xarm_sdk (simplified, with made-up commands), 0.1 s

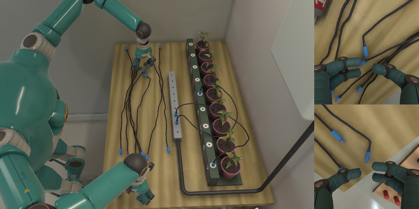R 450 -298 50, -4 -1 -100, 74 -67 -3, 18, tips 0 -18 129, 12 17 130, -12 17 131. L 501 356 50, -4 1 -100, -86 -50 3, 19, tips 0 18 130, 12 -17 130, -12 -17 130. Base. Camera 504 -645 1009, 4 62 -78, 100 -7 -1
right.set_servo_cartesian([450.4, -298.4, 49.9, -178.4, 1.8, 47.8])
right.set_gripper_position(123)
right.move_thumb(0.0, -18.1, 129.4)
right.move_index(11.5, 17.3, 130.4)
right.move_middle(-11.5, 17.2, 130.5)
left.set_servo_cartesian([500.5, 355.9, 50.1, 178.3, 2.0, -59.7])
left.set_gripper_position(125)
left.move_thumb(0.0, 18.2, 129.6)
left.move_index(11.5, -17.4, 130.4)
left.move_middle(-11.5, -17.4, 130.2)
base.move(0.0, 0.0, 0.0)

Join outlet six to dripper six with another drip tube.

right.set_servo_cartesian([462.0, -288.2, 38.9, -178.1, 2.1, 46.8])
right.set_gripper_position(125)
right.move_thumb(0.0, -18.0, 129.4)
right.move_index(11.5, 17.8, 130.8)
right.move_middle(-11.5, 18.1, 130.4)
left.set_servo_cartesian([510.5, 343.1, 38.1, 177.9, 2.2, -60.3])
left.set_gripper_position(126)
left.move_thumb(0.0, 18.1, 129.6)
left.move_index(11.5, -17.4, 130.2)
base.move(0.1, -0.1, 0.0)
